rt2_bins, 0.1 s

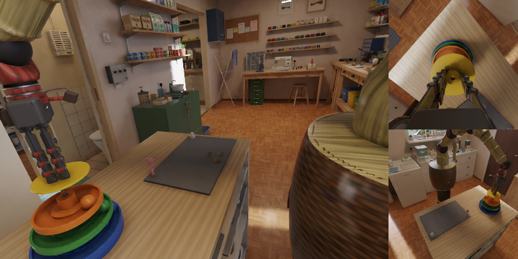R 694 287 226, 0 -1 -100, 85 -53 0, 37. Base. Camera 174 428 458, 53 -76 -37, -84 -54 -10

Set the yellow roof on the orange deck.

0 128 130 125 128 128 128 201 128 128 128
